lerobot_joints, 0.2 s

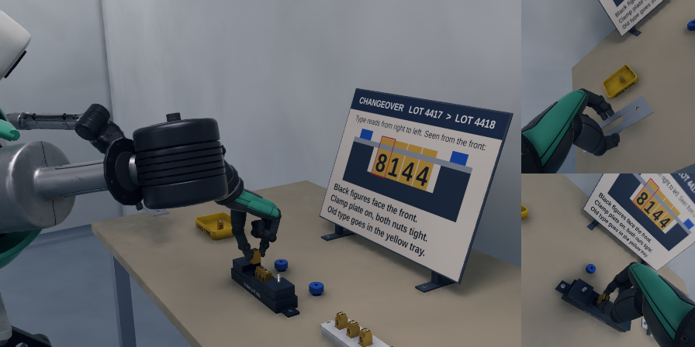R joints 116 51 -113 123 57 -66 81, 496 -126 75, 0 1 -100, 100 1 0, 4, tips 15 33 124, 16 59 126, 6 45 63, -10 42 56, -22 41 51. L joints 64 83 -57 141 55 -73 61, 419 235 86, 0 0 -100, -100 -1 0, 30, tips 15 -23 124, 24 -68 125, 7 -69 125, -10 -43 56, -22 -41 51. Torso joints 233. Base. Camera 11 -1055 511, 46 85 -27, 87 -48 -4
{"right_j1.pos": 116.4, "right_j2.pos": 51.1, "right_j3.pos": -113.3, "right_j4.pos": 122.8, "right_j5.pos": 57.3, "right_j6.pos": -65.8, "right_j7.pos": 81.2, "right_grip.pos": 4, "right_thumb_x.pos": 14.8, "right_thumb_y.pos": 33.4, "right_thumb_z.pos": 124.2, "right_index_x.pos": 15.8, "right_index_y.pos": 58.9, "right_index_z.pos": 125.7, "right_middle_x.pos": 6.5, "right_middle_y.pos": 45.3, "right_middle_z.pos": 62.8, "right_ring_x.pos": -10.5, "right_ring_y.pos": 42.4, "right_ring_z.pos": 56.1, "right_little_x.pos": -21.9, "right_little_y.pos": 41.4, "right_little_z.pos": 51.1, "left_j1.pos": 63.8, "left_j2.pos": 82.5, "left_j3.pos": -57.1, "left_j4.pos": 140.6, "left_j5.pos": 54.8, "left_j6.pos": -73.1, "left_j7.pos": 61.4, "left_grip.pos": 32, "left_thumb_x.pos": 15.4, "left_thumb_y.pos": -23.2, "left_thumb_z.pos": 124.2, "left_index_x.pos": 24.1, "left_index_y.pos": -68.3, "left_index_z.pos": 125.1, "left_middle_x.pos": 6.8, "left_middle_y.pos": -69.1, "left_middle_z.pos": 125.2, "left_ring_x.pos": -10.2, "left_ring_y.pos": -42.9, "left_ring_z.pos": 56.1, "left_little_x.pos": -21.9, "left_little_y.pos": -41.3, "left_little_z.pos": 51.1, "t1.pos": 232.5, "forward.pos": 0.0, "left.pos": 0.0, "turn_left.pos": 0.0}

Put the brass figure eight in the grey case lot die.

{"right_j1.pos": 115.7, "right_j2.pos": 50.9, "right_j3.pos": -113.6, "right_j4.pos": 122.5, "right_j5.pos": 56.4, "right_j6.pos": -65.8, "right_j7.pos": 81.9, "right_grip.pos": 0, "right_thumb_x.pos": 16.7, "right_thumb_y.pos": 48.1, "right_thumb_z.pos": 119.3, "right_index_x.pos": 18.4, "right_index_y.pos": 44.2, "right_index_z.pos": 119.9, "right_middle_x.pos": 6.4, "right_middle_y.pos": 45.4, "right_middle_z.pos": 63.2, "right_ring_x.pos": -10.7, "right_ring_y.pos": 42.7, "right_ring_z.pos": 55.8, "right_little_x.pos": -21.2, "right_little_y.pos": 40.5, "right_little_z.pos": 51.7, "left_j1.pos": 63.9, "left_j2.pos": 82.6, "left_j3.pos": -57.1, "left_j4.pos": 140.6, "left_j5.pos": 54.8, "left_j6.pos": -73.1, "left_j7.pos": 61.4, "left_grip.pos": 17, "left_thumb_x.pos": 18.7, "left_thumb_y.pos": -47.4, "left_thumb_z.pos": 117.1, "left_index_x.pos": 21.6, "left_index_y.pos": -53.6, "left_index_z.pos": 120.5, "left_middle_x.pos": 6.3, "left_middle_y.pos": -60.6, "left_middle_z.pos": 122.2, "left_ring_x.pos": -10.6, "left_ring_y.pos": -42.4, "left_ring_z.pos": 55.7, "left_little_x.pos": -21.2, "left_little_y.pos": -40.5, "left_little_z.pos": 51.7, "t1.pos": 232.5, "forward.pos": 0.0, "left.pos": 0.0, "turn_left.pos": 0.0}
